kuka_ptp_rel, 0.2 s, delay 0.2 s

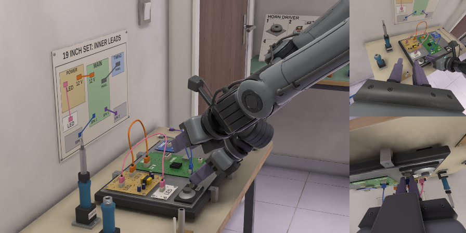R joints 49 -1 -95 78 -27 -81 -55, 473 116 78, 71 -6 -70, 9 100 0, 12. L joints 1 97 -38 123 -1 3 -109, 448 330 252, 63 -52 -57, -64 -77 -1, 29. Torso joints 469. Base. Camera 169 1344 645, 27 -91 -30, -96 -28 0

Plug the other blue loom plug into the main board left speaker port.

R: PTP_REL {A1 0.01, A2 0.01, A3 -0.73, A4 -0.28, A5 0.41, A6 0.35, A7 0.30}
R: GRIP(0.0)
L: PTP_REL {A1 -0.03, A2 0.09, A3 -0.08, A4 0.08, A5 0.11, A6 -0.02, A7 0.02}
